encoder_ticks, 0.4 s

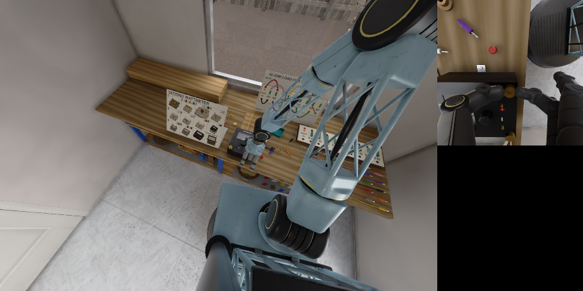R joints 13 37 29 142 -77 17 -79, 441 93 833, 1 0 -100, -97 24 -1, 19, tips 0 -23 158, 30 96 176, 0 19 161, -30 95 176. Torso joints 529. Base. Camera 5 216 1663, 48 10 -87, 20 -98 0
2190,2465,2376,3666,1175,2247,1153,19,0,-23,158,30,96,176,0,19,161,-30,95,176,529,0,0,2048

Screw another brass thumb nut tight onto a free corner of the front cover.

2200,2462,2388,3666,1195,2253,1134,25,0,-28,158,30,96,176,0,23,160,-30,95,176,529,0,0,2048
